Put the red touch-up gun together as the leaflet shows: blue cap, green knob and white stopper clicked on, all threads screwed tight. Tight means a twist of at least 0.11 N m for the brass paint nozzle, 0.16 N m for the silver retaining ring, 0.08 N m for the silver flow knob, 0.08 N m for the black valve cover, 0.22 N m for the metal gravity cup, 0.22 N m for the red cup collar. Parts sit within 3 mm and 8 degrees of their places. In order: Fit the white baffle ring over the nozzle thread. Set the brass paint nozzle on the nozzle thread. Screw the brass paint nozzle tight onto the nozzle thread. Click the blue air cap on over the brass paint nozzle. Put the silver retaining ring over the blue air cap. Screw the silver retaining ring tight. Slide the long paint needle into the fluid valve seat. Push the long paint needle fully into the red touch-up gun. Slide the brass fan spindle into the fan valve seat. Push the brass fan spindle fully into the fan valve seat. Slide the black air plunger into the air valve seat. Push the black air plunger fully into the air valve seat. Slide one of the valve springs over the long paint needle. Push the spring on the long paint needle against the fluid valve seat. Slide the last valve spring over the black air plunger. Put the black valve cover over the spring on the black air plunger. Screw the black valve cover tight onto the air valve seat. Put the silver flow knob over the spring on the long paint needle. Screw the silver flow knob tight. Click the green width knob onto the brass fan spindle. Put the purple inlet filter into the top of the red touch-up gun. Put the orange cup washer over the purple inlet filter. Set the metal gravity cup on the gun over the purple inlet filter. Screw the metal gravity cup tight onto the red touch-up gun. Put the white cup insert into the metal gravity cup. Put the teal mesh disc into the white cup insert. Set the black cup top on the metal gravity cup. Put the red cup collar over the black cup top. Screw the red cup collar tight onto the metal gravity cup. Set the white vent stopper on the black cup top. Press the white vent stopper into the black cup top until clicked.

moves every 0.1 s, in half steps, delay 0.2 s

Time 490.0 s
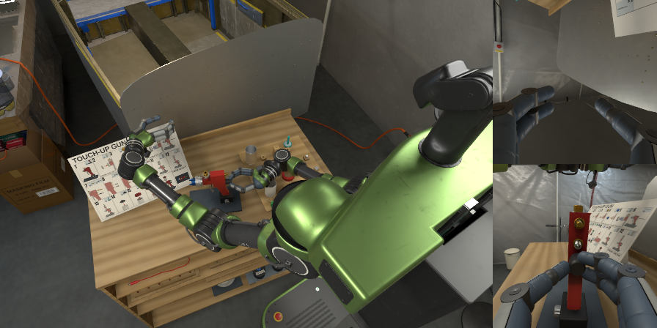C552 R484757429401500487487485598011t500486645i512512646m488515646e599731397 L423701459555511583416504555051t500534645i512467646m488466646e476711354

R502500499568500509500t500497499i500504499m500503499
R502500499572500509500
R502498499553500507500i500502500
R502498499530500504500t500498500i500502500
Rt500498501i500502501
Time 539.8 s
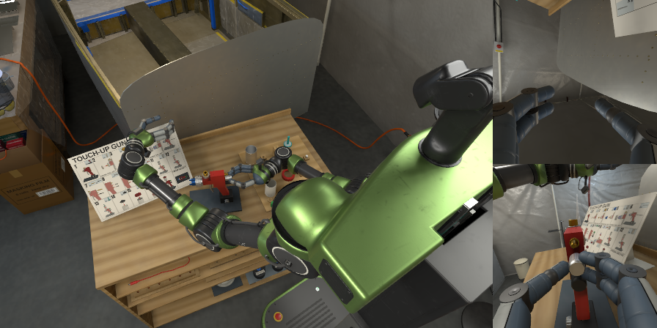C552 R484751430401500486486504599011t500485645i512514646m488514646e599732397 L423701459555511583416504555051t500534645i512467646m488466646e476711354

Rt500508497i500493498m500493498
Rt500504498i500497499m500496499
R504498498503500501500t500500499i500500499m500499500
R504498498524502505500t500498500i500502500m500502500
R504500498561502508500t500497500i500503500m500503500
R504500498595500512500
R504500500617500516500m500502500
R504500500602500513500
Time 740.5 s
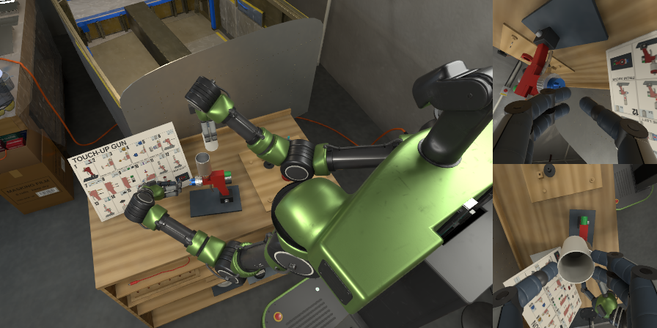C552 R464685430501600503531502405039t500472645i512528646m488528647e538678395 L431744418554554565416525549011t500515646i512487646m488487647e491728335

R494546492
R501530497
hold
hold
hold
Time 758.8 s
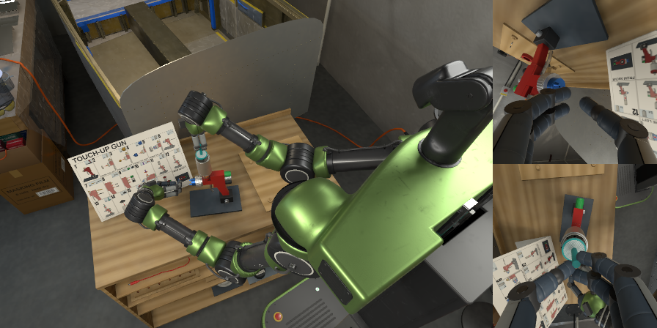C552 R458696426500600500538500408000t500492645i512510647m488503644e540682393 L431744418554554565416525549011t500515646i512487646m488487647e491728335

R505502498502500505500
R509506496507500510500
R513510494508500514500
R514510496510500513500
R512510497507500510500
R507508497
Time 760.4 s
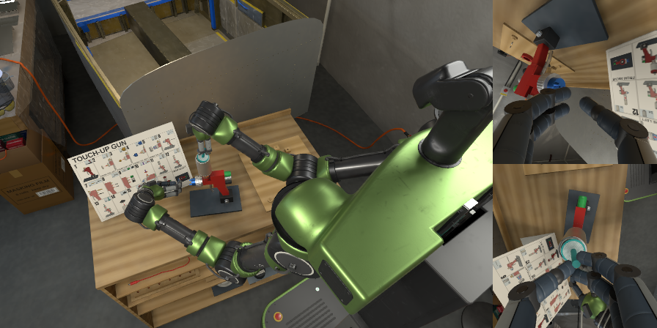C552 R461700425491599506538509408000t500492645i512510647m488503644e544692390 L431744418554554565416525549011t500515646i512487646m488487647e491728335

R492500506488500483500
R491502509488500483500
R493502508489500485500
R494500507492500488500
R498500505494500492500
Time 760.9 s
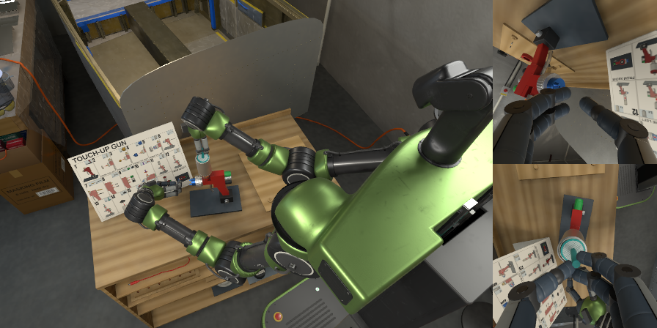C552 R459701426502600499539498408000t500492645i512510647m488503644e540684393 L431744418554554565416525549011t500515646i512487646m488487647e491728335

R499502503
hold
hold
R502498499
hold
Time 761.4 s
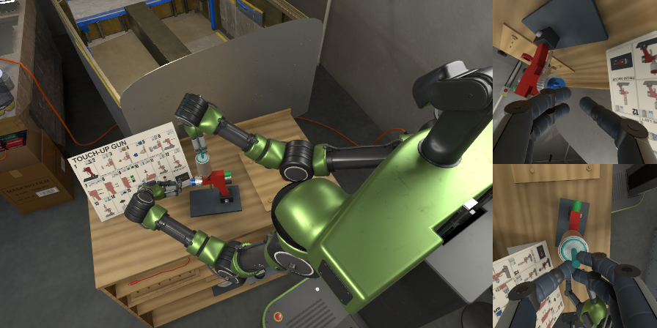C552 R458701427506600496538494408000t500492645i512510647m488503644e539680394 L431744418554554565416525549011t500515646i512487646m488487647e492728335

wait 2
R504504500
R504512500
R504522500
R504526498
R505530498
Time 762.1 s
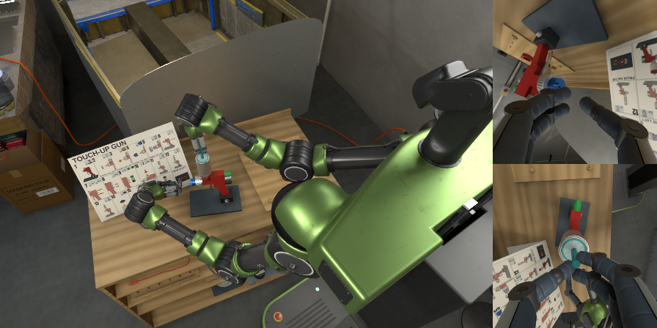C552 R458703427506600496538494408000t500492645i512510647m488503644e539681394 L431744418554554565416525549011t500515646i512487646m488487647e491728335

R505530498
R504528498
R504524498
R504518500
R504514500
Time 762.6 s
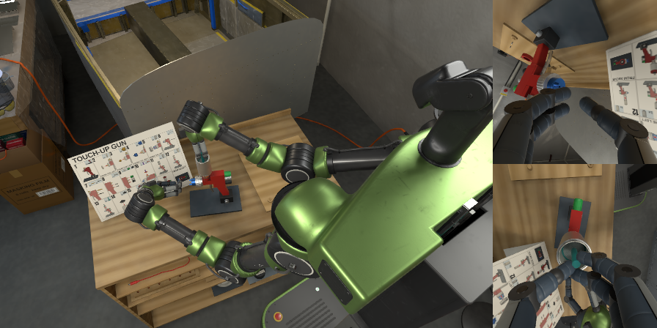C552 R458709427506600496538494408000t500492645i512510647m488503644e541684394 L431744418554554565416525549011t500515646i512487646m488487647e491728335

hold
hold
hold
hold
Rt500502499i500495498
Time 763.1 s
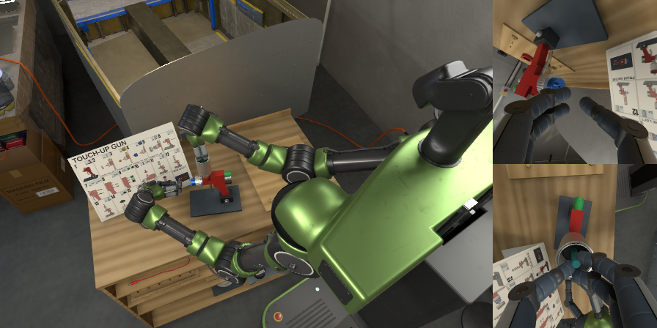C552 R458711427506600496538494408000t500492645i512510647m488503644e541685394 L431744418554554565416525549011t500515646i512487646m488487647e491728335

Rt500499500i500499500
Rt500499500i500502500m500502500
Rt500498500i500503500m500503500
Rt500497500i500504500m500505501
Rt500493500i500506499m500509501
Ri500504500m500509502
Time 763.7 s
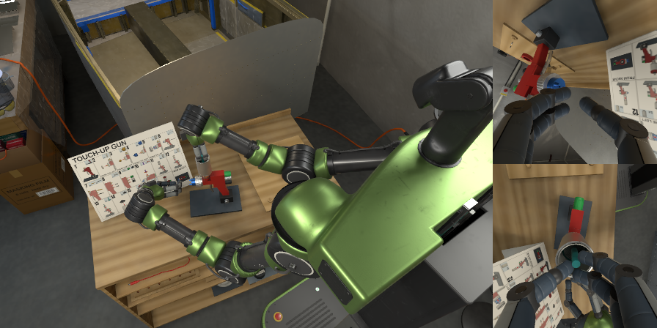C552 R458711427506600496538494408002t500489646i512513647m488505644e541685394 L431744418554554565416525549011t500515646i512487646m488487647e491728335

Ri500502500m500508502
Rm500505501
Rt500498500i500499500m500505501
Rt500498500
Rm500504501
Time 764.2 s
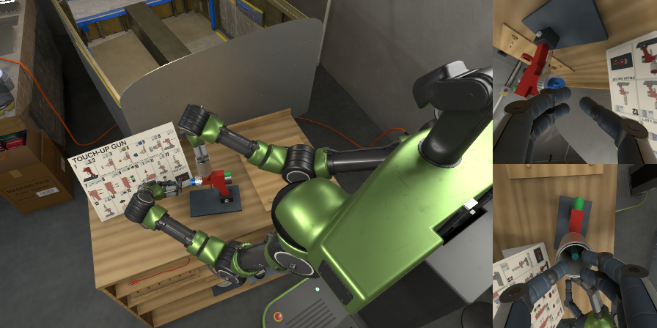C552 R458711427506600496538494408014t500484645i512517647m488514646e541685394 L431744418554554565416525549011t500515646i512487646m488487647e491728335

R504494498m500505501
R504486498t500497501
R504476498m500505502
R504466498t500500501m500501501
R504468498t500501500m500498500
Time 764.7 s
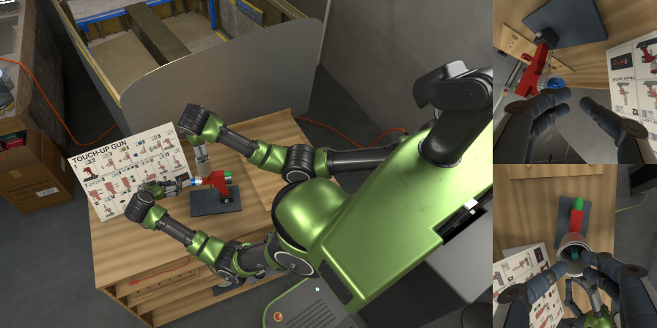C552 R458710427506600496538494408019t500481646i512516647m488518647e541684394 L431744418554554565416525549011t500515646i512487646m488487647e491728335

R504478498
hold
hold
hold
R508476503500502500500t500499500i500502500m500501500
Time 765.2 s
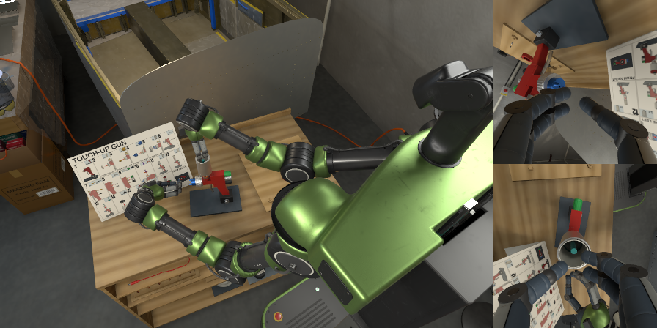C552 R458706427506600496538494408017t500482646i512516647m488517647e540682394 L431744418554554565416525549011t500515646i512487646m488487647e491728335

R512458512500504500500
R530466537498510501500
R547496562496518502500
R566538584496522500500
R577562595496526502500
R586578595498524501500
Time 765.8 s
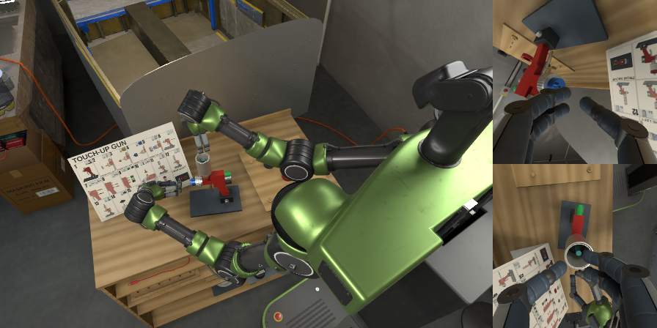C552 R462702433505600495532493406019t500481646i512518647m488518647e542684399 L431744418554554565416525549011t500515646i512487646m488487647e491728335

R593582590499524503500
R597582584501522502500
R603582579501522502500
R608580575501522502500
R612580570501520502500
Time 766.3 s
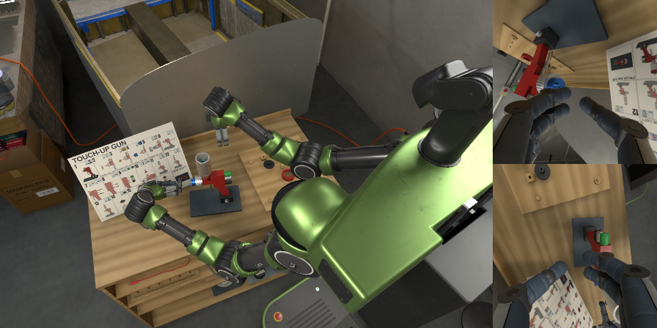C552 R480718452502600493516492402019t500481646i512518647m488518647e555699407 L431744418554554565416525549011t500515646i512487646m488487647e491728335

R616578564503518501500
R618578559504518500500
R622580553504516500500
R620582547507514501500
R615592541507512501500
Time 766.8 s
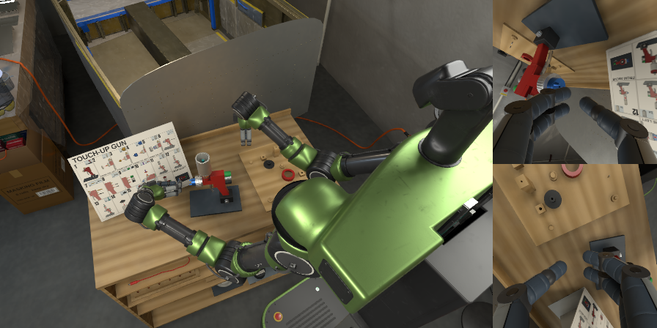C552 R503735466500600494502494400019t500481646i512518647m488518647e572714409 L431744418554554565416525549011t500515646i512487646m488487647e491728335

R602602538509510500500
R578612528508508499500
R553618520
R528610509
R515598504
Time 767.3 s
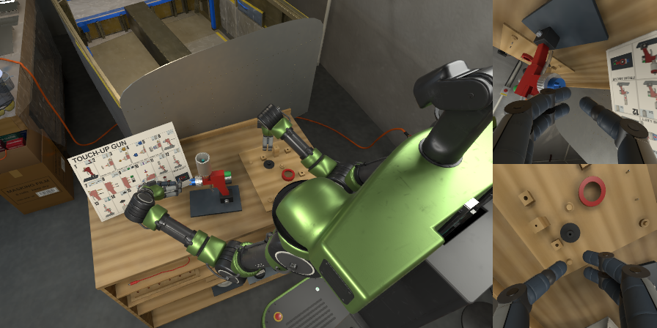C552 R524756475500600499494499400019t500481646i512518647m488518647e588725404 L431744418554554565416525549011t500515646i512487646m488487647e491728335

R506576499
R504556498
R502532499
hold
R502504499
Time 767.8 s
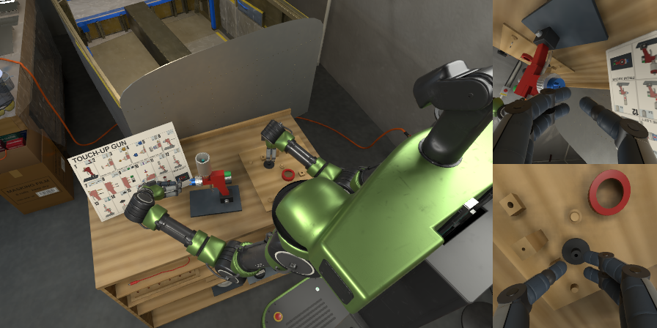C552 R526774476500600499493499400019t500481646i512518647m488518647e591727402 L431744418554554565416525549011t500515646i512487646m488487647e491728335

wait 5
R502498499
hold
hold
R500510500
R499520498
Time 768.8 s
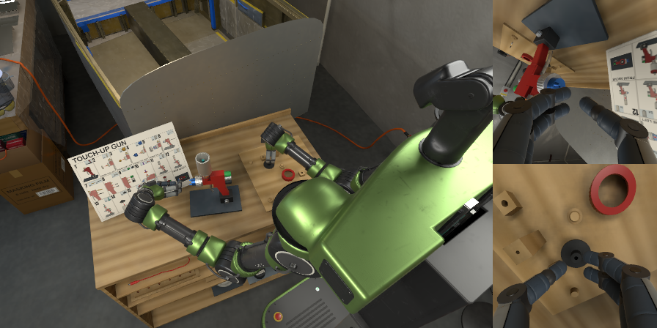C552 R526775476500600500493500400019t500481646i512518647m488518647e590727402 L431744418554554565416525549011t500515646i512487646m488487647e491728335

R499530498
R499532498503500501500
R502530499
R502526499
R502520499500500500500
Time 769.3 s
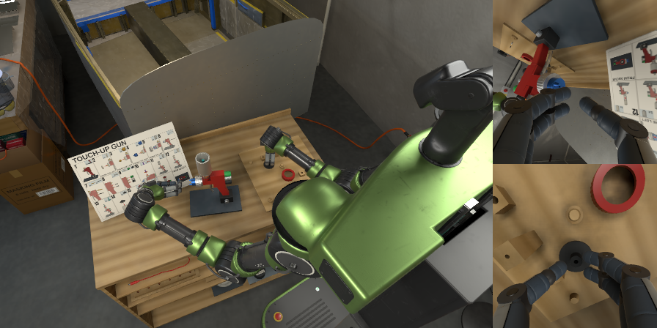C552 R525781476500600500493500400019t500481646i512518647m488518647e590727402 L431744418554554565416525549011t500515646i512487646m488487647e491728335

R502514499
R502508499
hold
hold
hold
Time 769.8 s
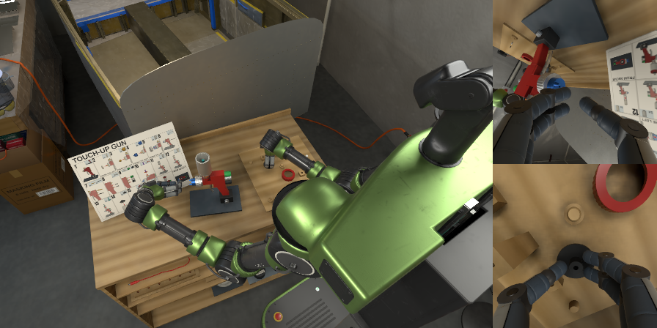C552 R525784476500600500493500400019t500481646i512518647m488518647e590727402 L431744418554554565416525549011t500515646i512487646m488487647e491728335

Rt500505500i500495500m500495500
Rt500506500i500494500m500494500
Rt500506500i500494500m500494500
Rt500502499i500498499m500498499
Rt500507497i500494498m500494498
Rt500512494i500491496m500490496
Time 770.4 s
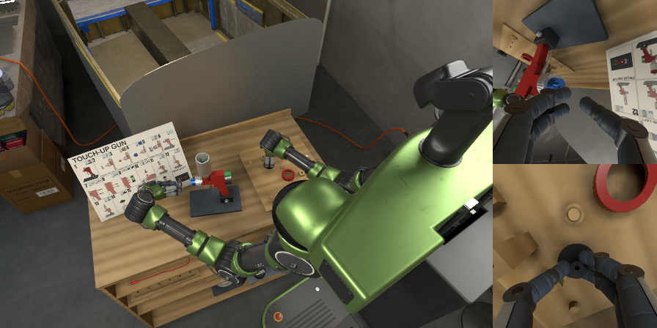C552 R525784476500600500493500400010t500486646i512513647m488513647e590727402 L431744418554554565416525549011t500515646i512487646m488487647e491728335

Rt500515493i500489495m500488495
hold
Ri500489496
hold
hold
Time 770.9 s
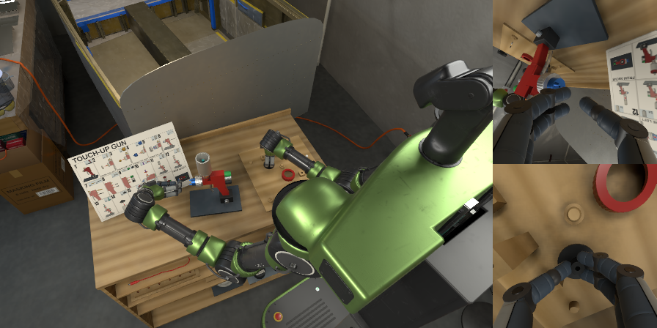C552 R525784476500600500493500400005t500489644i512511646m488512646e590727402 L431744418554554565416525549011t500515646i512487646m488487647e491728335

R504474500
R501446497499500498500
R490418491495500489500
R473402484491500480500
R441394476489494474500t500509497i500492497m500491497
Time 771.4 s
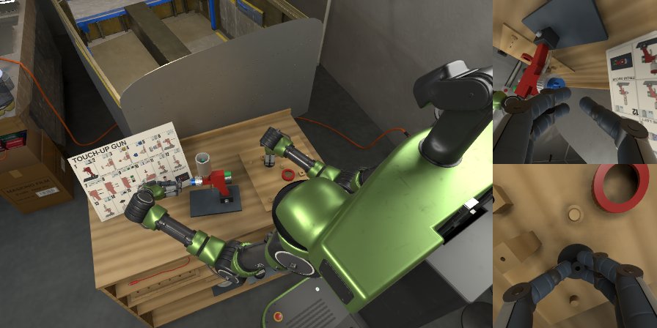C552 R525778475502600500493500400005t500489644i512511646m488512646e589727402 L431744418554554565416525549011t500515646i512487646m488487647e491728335

R414390470489488476500
R396388463491482484500
R392384459493480490500t500510496m500491496
R396382453495478498500
R398380449496476500500
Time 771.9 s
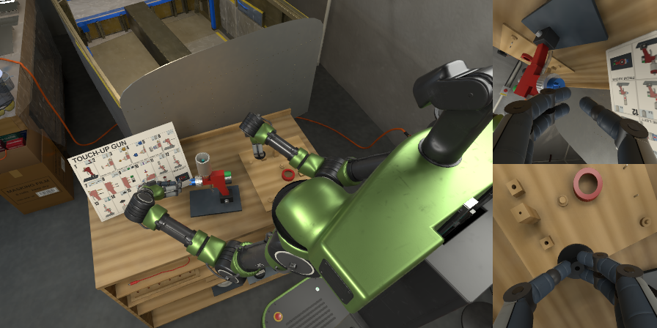C552 R508755469516598494501494400006t500488645i512511646m488512646e571714408 L430745418554554565416525549011t500515646i512487646m488487647e491728335

R403380445497474503500
R408380440498472505500
R411380437499472507500
R414380431497470508500
R419378427498470510500
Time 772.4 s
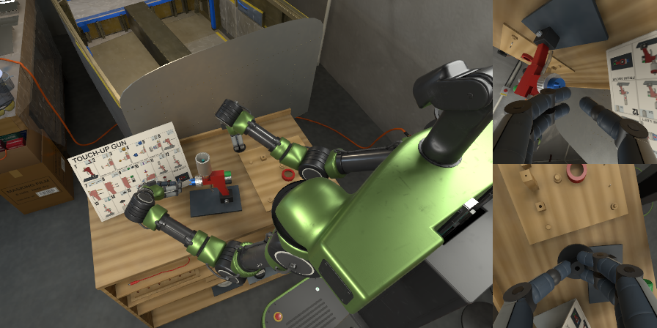C552 R487731458516599495520492402006t500488645i512511646m488511646e556701407 L431744418554554565416525549011t500515646i512487646m488487647e491728335

R424378422499468512500
R428380416499466513500
R430384411500464515500
R432396406501462517500
R438416405503462516500
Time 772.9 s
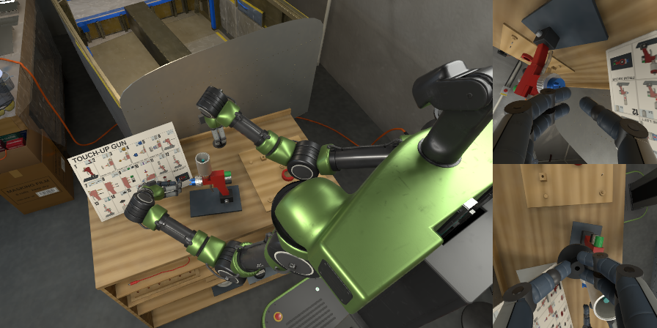C552 R470706442509600497543494410006t500488645i512511646m488511646e545689401 L431744418554554565416525549011t500515646i512487646m488487647e491728335

R452470423502468514500
R470522448502478510500
R489554474
R499554492i500491496
R504536498
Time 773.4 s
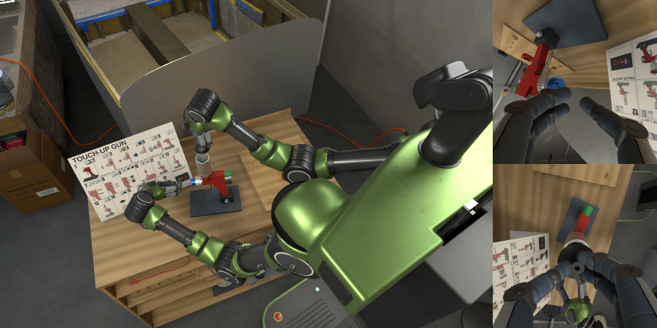C552 R460701427501600500561500420006t500488645i512511646m488511646e543688395 L431744418554554565416525549011t500515646i512487646m488487647e491728335

hold
hold
hold
R504498498
hold
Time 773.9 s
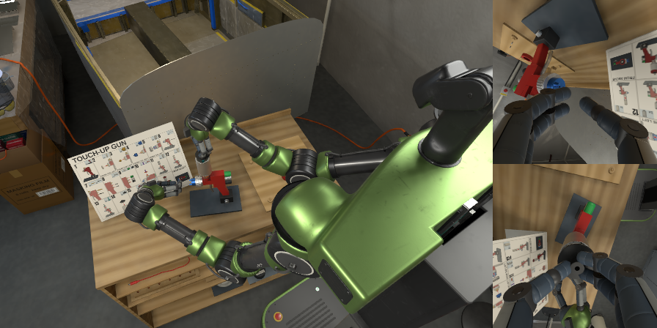C552 R460705427500600500561500421006t500488645i512511646m488511646e544691394 L431744418554554565416525549011t500515646i512487646m488487647e491728335

R504498500501500502500
R504500498507500506500
R505502498510500509500
R505502496514500511500
R505500496514500511500
R504502494514500511500
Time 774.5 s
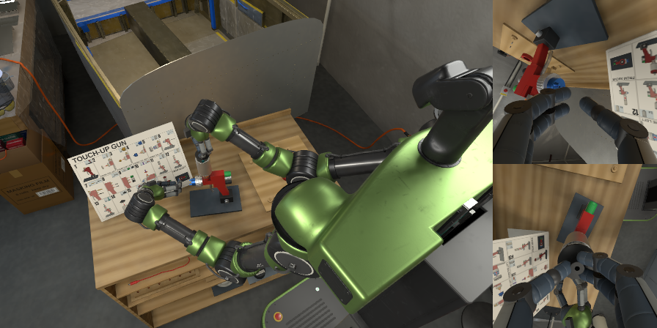C552 R460706427497600504561505421006t500488645i512511646m488511646e546694393 L431744418554554565416525549011t500515646i512487646m488487647e491728335

R505502496516500511500
R505502496516500511500
R505502498513500510500
R505506498
R505506498
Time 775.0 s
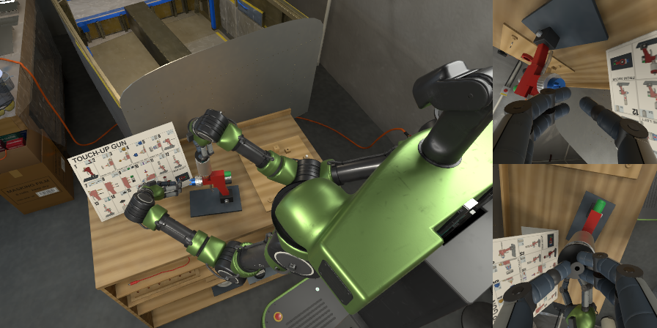C552 R459706427489598514560518422006t500488645i512511646m488511646e549700389 L431744418554554565416525549011t500515646i512487646m488487647e491728335

R504506498
R504504498
R505502498
R506500495
R508500494
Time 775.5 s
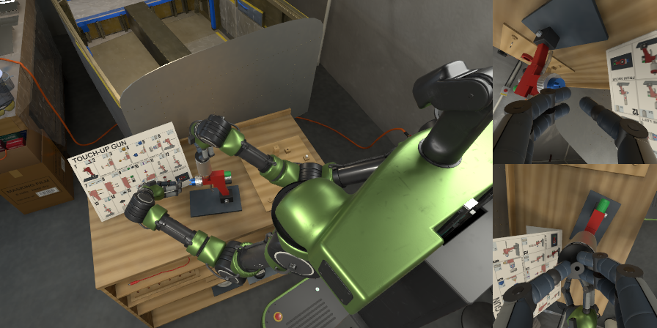C552 R460708426487598516559521422006t500488645i512511646m488511646e550701389 L431744418554554565416525549011t500515646i512487646m488487647e491728335

hold
R506498495
R505498498497500497500
R504500498493500494500
R503500501490500493500t500512495m500490496
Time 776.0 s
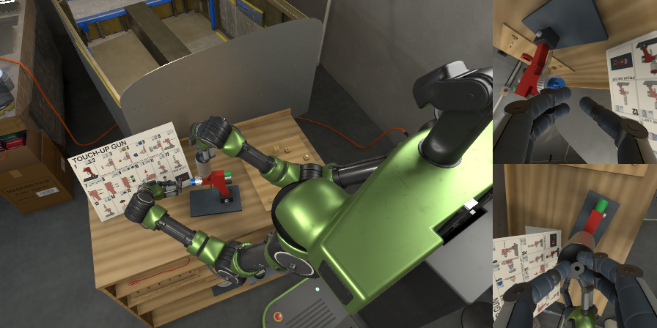C552 R460708426487598516559521422006t500488645i512511646m488511646e551702388 L431744418554554565416525549011t500515646i512487646m488487647e491728335

R503500501490500493500t500513494i500490496m500488495
R503500501490500491500t500515493i500489495m500487494
R503500501490500491500
R503500501488500492500
R503500501489500494500
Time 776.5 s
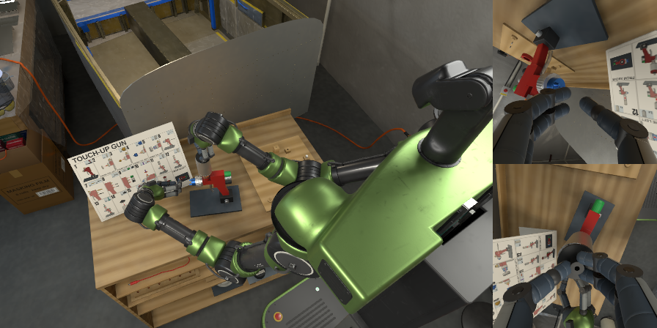C552 R460709426492599510560513421005t500488644i512511646m488511646e548698391 L431744418554554565416525549011t500515646i512487646m488487647e491728335

R501500502490500491500
R501500502490500491500
R502502504490500493500
R500502504491500495500
hold
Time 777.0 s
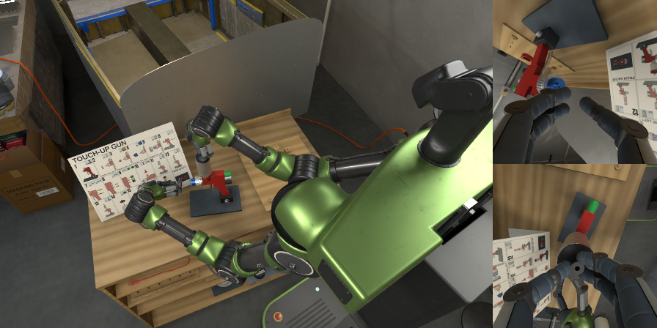C552 R460709427498600503561503421005t500489644i512511646m488511646e546694393 L431744418554554565416525549011t500515646i512487646m488487647e492728335

hold
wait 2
Rt500507497i500494498m500493497
Rt500499500i500499500m500499500
Rt500498500i500501500m500501500
Rt500498500i500503500m500503500
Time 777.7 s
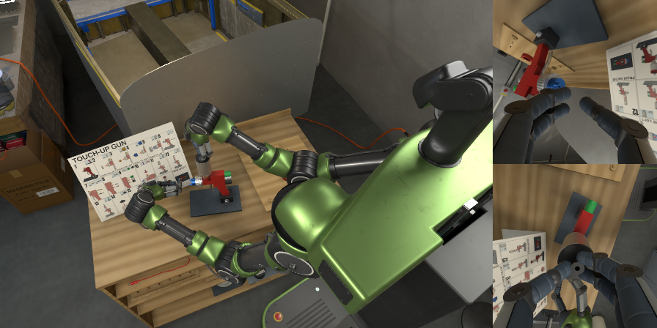C552 R459710427500600500561500421006t500488644i512511646m488511646e545692394 L431744418554554565416525549011t500515646i512487646m488487647e491728335

Rt500497500i500504500m500504500
Ri500504500
Rm500503500
Rt500498500i500502500
Rt500498500i500502500m500502500
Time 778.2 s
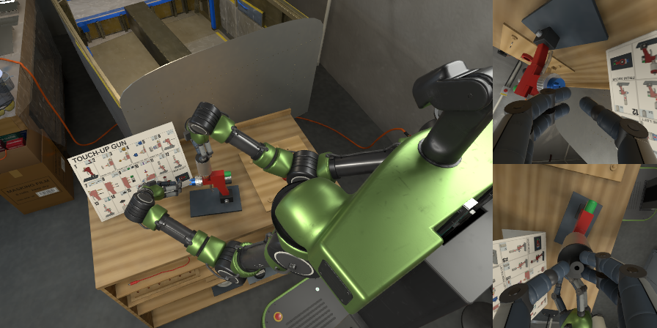C552 R459710427500600500561500421015t500484645i512516646m488516646e545692394 L431744418554554565416525549011t500515646i512487646m488487647e491728335

hold
R504496498
R504490498
R504482498
R504474498
R504470500t500499500
R504470500
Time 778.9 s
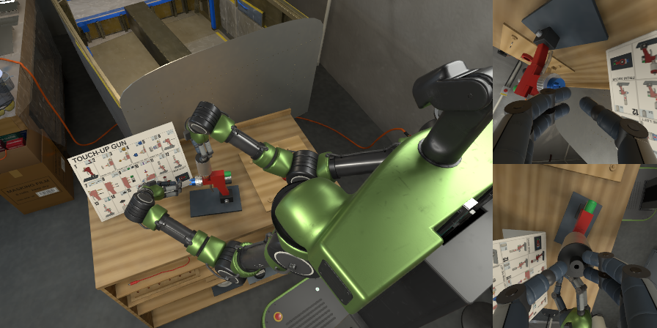C552 R459708427500600500561500421019t500482645i512518646m488518646e545691394 L431744418554554565416525549011t500515646i512487646m488487647e491728335

R504474500
hold
hold
hold
hold
